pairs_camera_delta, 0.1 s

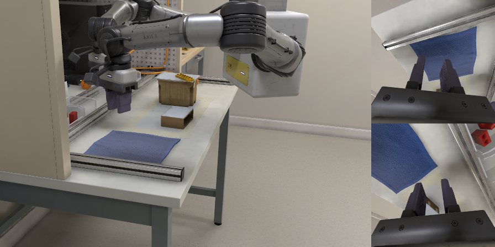R -264 -131 1323, -3 94 34, -75 -25 61, 30. L -177 -47 1080, -2 94 34, -75 -24 62, 30. Base. Camera 521, 3 -94 -34

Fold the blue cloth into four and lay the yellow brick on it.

R: position x=+7 y=+36 z=+20 rotation rx=+0.2 ry=-7.5 rz=-2.7 | L: position x=-54 y=+13 z=+41 rotation rx=+0.1 ry=-8.2 rz=-2.3 | base forward=+0 left=+0 turn_left=+0.0
